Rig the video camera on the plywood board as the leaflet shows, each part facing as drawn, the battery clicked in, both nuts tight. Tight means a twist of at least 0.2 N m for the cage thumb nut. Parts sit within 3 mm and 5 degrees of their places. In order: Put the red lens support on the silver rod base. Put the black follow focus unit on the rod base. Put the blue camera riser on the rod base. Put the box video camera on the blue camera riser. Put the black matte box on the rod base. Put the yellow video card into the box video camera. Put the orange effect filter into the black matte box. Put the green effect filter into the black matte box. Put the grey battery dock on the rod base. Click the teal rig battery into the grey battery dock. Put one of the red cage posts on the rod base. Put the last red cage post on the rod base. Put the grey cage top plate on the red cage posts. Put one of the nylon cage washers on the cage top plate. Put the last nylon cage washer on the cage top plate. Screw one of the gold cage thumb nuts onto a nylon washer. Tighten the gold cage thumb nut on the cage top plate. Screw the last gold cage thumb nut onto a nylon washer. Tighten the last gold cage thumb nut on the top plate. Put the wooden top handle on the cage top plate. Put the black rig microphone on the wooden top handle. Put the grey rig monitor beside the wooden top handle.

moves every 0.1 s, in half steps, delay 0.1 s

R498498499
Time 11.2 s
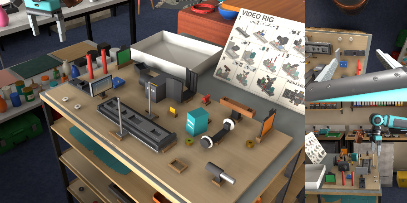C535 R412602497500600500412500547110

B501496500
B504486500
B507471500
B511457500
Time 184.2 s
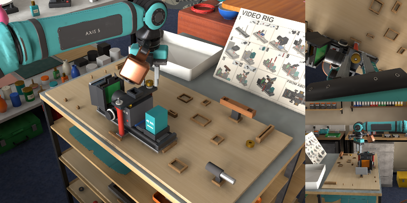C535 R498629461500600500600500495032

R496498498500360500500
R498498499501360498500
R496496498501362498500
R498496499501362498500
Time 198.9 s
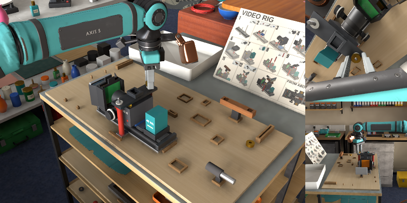C535 R498629461499600500474500597033

R496496498500358500500
R496496498500358500500
R496496498500358500500
R498498499502358501500
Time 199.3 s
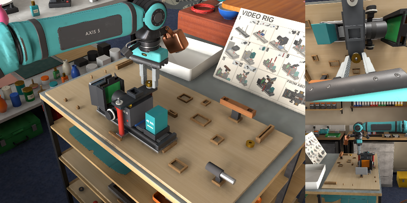C535 R498629461500600500413500550033

R498498499502358501500
R498498499502360501500
R498498499500360500500
R498498499500360500500
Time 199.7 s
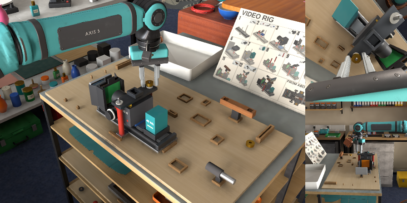C535 R498629461500600500403500474033

R498498499500358500500
R498498499500358500500
R498498499500358500500
R496496498500366500500
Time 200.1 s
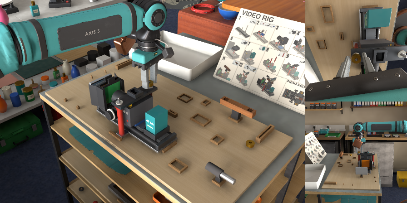C535 R498629461500600500459500409033

R498498499500402500500
hold
R498498499498480499500
R498498499498496499467
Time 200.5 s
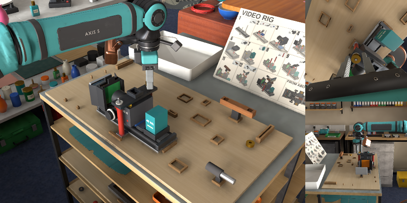C535 R498629461500600501509501400033

hold
R496496498500500500500
hold
R496496498500508500500
R496496498500546500500
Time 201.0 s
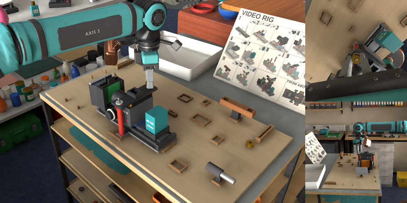C535 R498629461500600500511500401023

R496496498500590500500
R496498498500626500500
R496498498500640500500
R496498498500644500500
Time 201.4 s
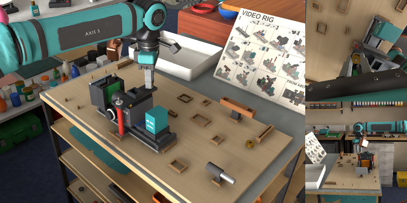C535 R498629461500600500474500404023

R498496499500646500500
R497496501500646500500
R497496501500648500500
R497496501500648500500
